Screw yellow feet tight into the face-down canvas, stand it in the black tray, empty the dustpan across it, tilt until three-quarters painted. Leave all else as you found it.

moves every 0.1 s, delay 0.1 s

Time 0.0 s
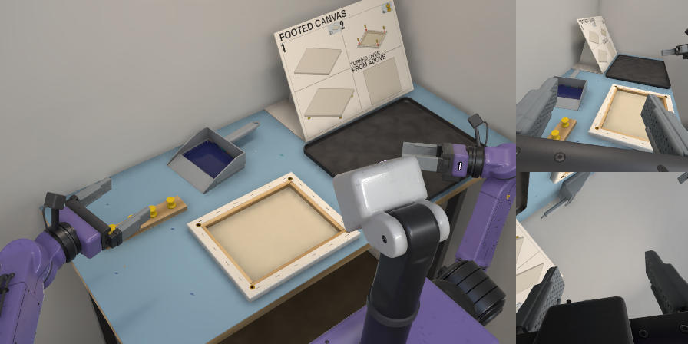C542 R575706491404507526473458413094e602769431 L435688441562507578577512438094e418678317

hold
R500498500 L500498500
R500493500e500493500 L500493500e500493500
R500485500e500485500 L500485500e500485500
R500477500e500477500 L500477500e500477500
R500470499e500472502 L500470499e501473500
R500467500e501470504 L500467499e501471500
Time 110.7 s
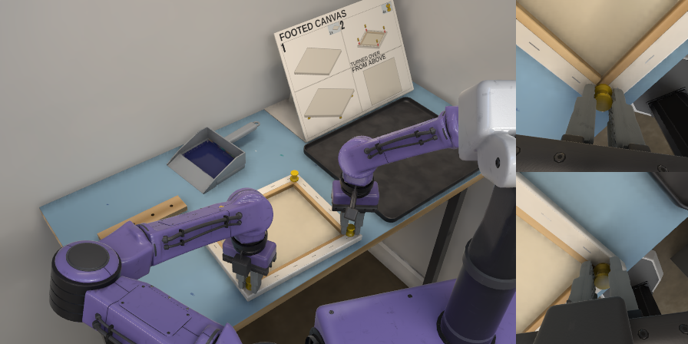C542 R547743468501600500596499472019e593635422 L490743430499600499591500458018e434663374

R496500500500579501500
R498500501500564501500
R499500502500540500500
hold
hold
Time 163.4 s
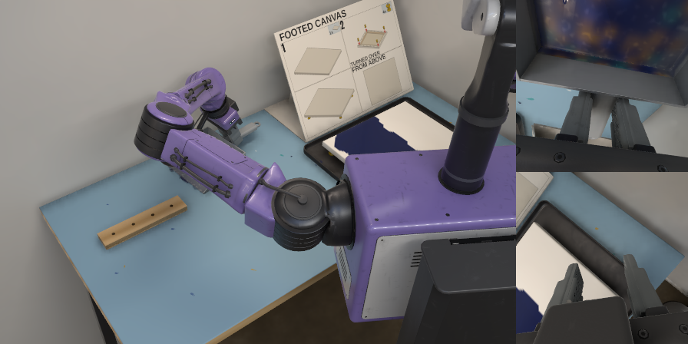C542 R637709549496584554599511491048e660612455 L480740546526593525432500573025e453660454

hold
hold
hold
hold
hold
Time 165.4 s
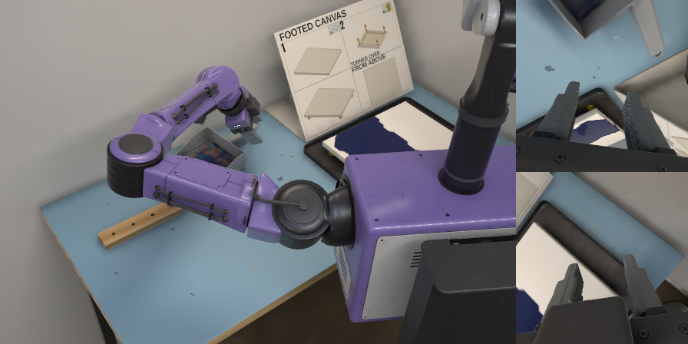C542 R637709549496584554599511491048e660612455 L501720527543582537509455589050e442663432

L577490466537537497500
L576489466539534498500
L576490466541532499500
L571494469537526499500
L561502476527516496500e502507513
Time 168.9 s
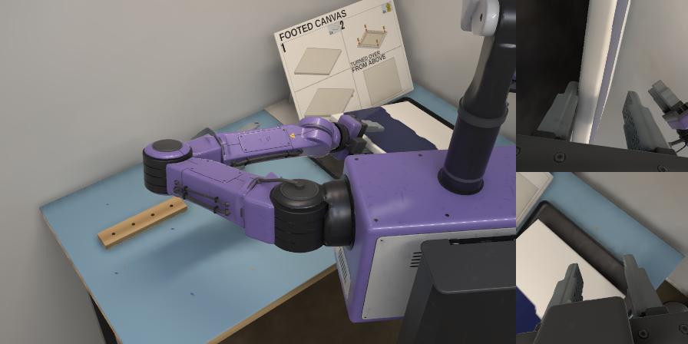C542 R637709549496584554599510491048e660612455 L567717522573544552536410525050e453679456

L516465511496500506500
L515469511494500508500
L514475509494500509500
L509483506
L505491502498500504500
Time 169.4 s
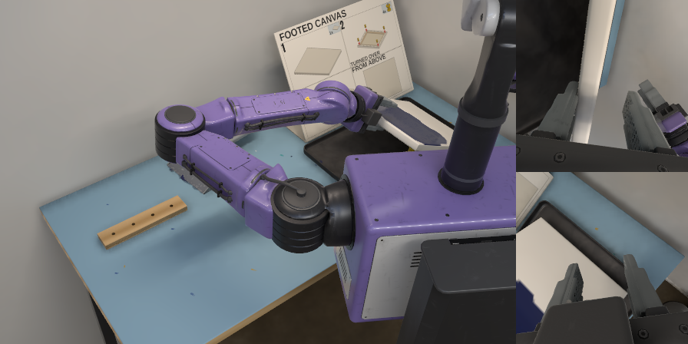C542 R637709549496584554599510490048e660612455 L573705526568555548545416531050e460666464

L501497500
hold
hold
hold
hold
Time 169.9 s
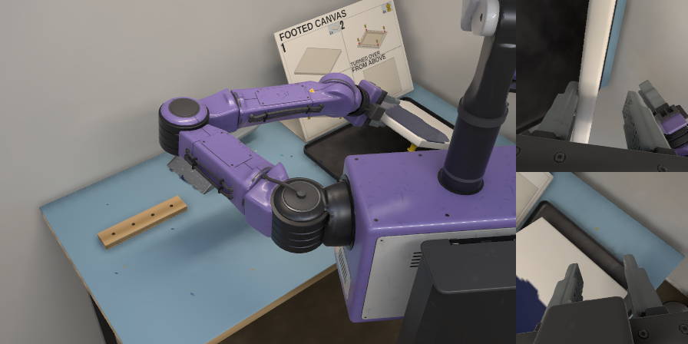C542 R637709549496584554599510491048e660612455 L573704526568556548546417532050e461665464

hold
hold
hold
hold
hold
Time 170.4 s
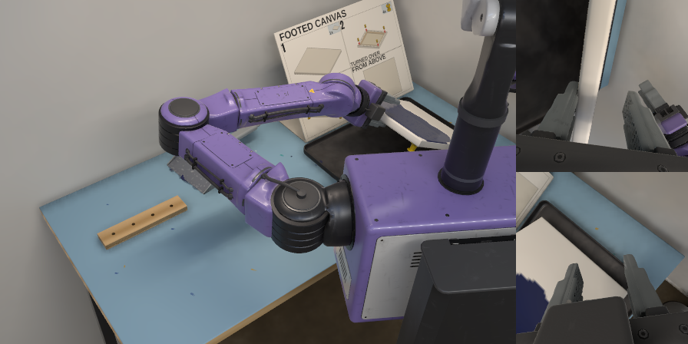C542 R637709549496584554599511491048e660612455 L573704526568556548546417532050e461665464

hold
hold
hold
hold
hold
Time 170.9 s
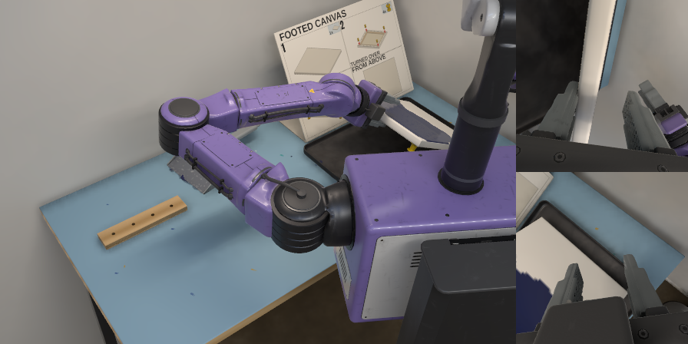C542 R637709549496584554599511491048e660612455 L573704526568556548546417532050e461665464

hold
hold
hold
hold
hold
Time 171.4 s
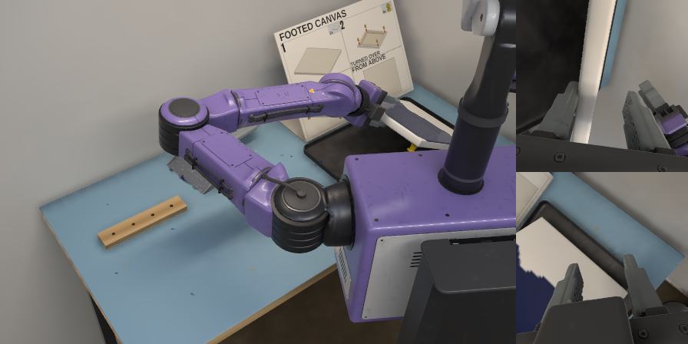C542 R637709549496584554599511491048e660612455 L573704526568556548546417532050e461665464

hold
hold
hold
hold
hold
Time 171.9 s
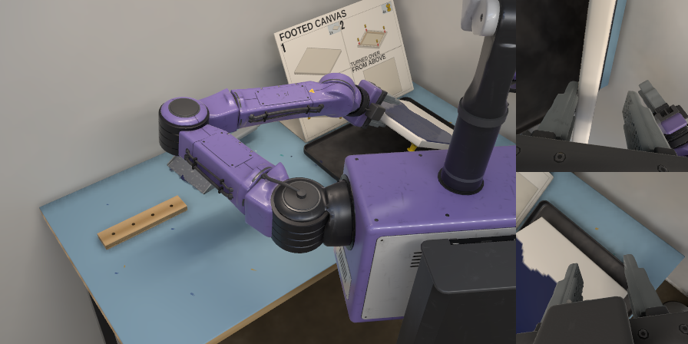C542 R637709549496584554599510491048e660612455 L573704526568556548546417532050e461665464

hold
hold
hold
hold
hold
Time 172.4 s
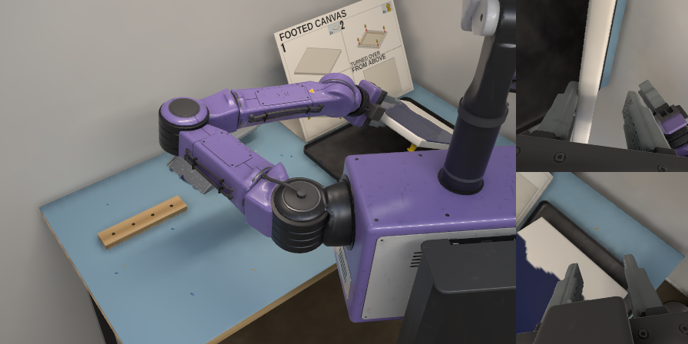C542 R637709549496584554599511491048e660612455 L573704526568556548546417532050e461665464

hold
hold
hold
hold
hold
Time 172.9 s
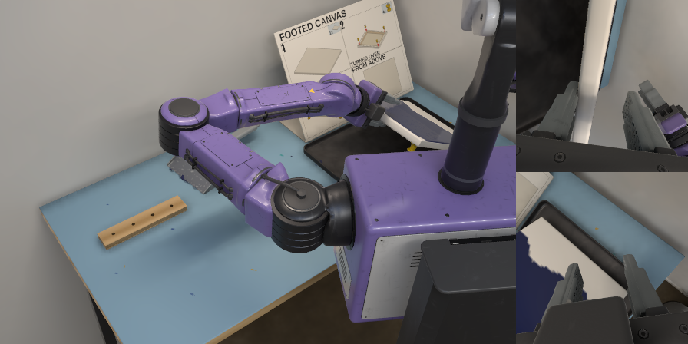C542 R637709549496584554599511491048e660612455 L573704526568556548546417532050e461665464

hold
hold
hold
hold
hold
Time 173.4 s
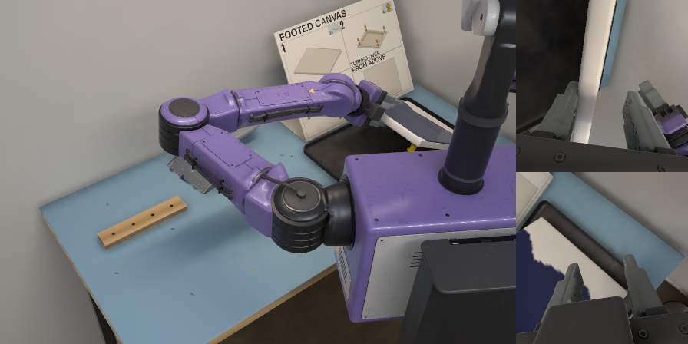C542 R637709549496584554599511491048e660612455 L573704526568556548546417532050e461665464

hold
hold
hold
hold
hold
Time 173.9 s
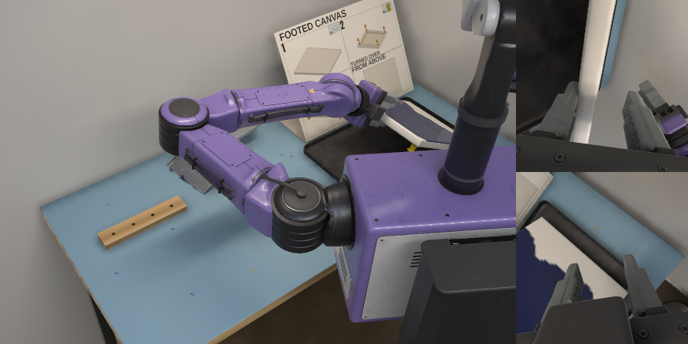C542 R637709549496584554599511491048e660612455 L573704526568556548546417532050e461665464

hold
hold
hold
hold
hold
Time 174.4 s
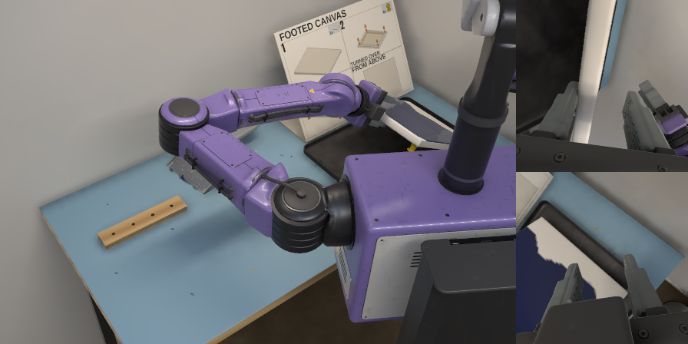C542 R637709549496584554599511491048e660612455 L573704526568556548546417532050e461665464

hold
hold
hold
hold
hold
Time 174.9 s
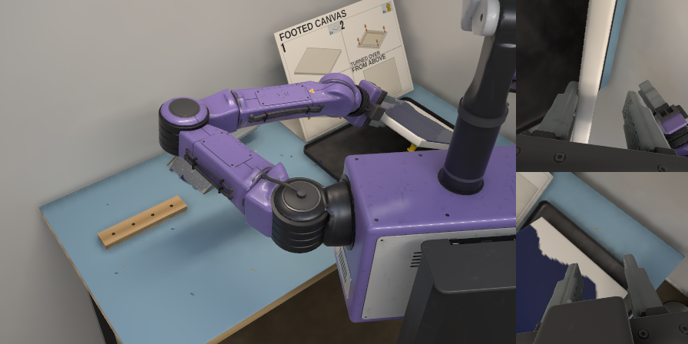C542 R637709549496584554599511491048e660612455 L573704526568556548546417532050e461665464

hold
hold
L495508497502500496500
L489516493505500493500
L484526489506500491500
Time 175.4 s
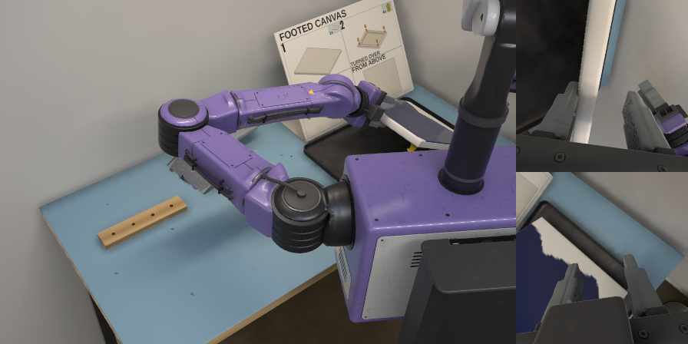C542 R637709549496584554599511491048e660612455 L572706526569553549543415530050e459668462

L482531487507500491500
L483536487
L486538488
L489538491501501499500
L491537493
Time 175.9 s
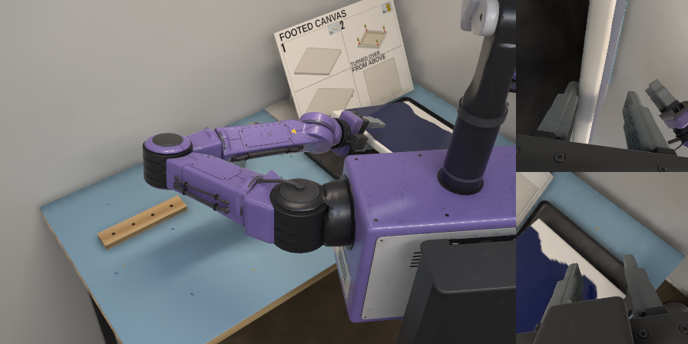C542 R637709549496584554599511491048e660612455 L566720521573544552536410525050e453680454

L492537494
L493535495
L494532496
L496527497
L497522498
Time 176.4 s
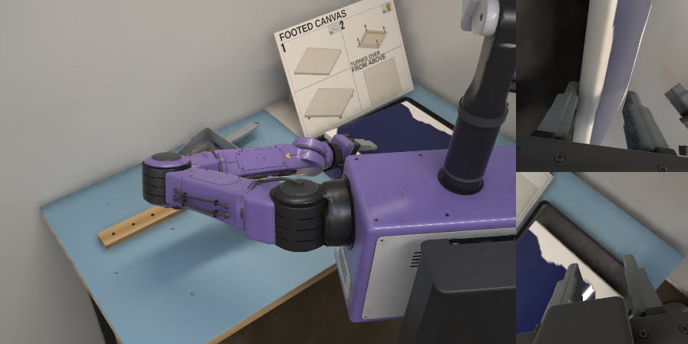C542 R637709549496584554599511491048e660612455 L563735519574544552536410524050e452688451

L497516498
L493508494
L486499490
L479491485
L475486481
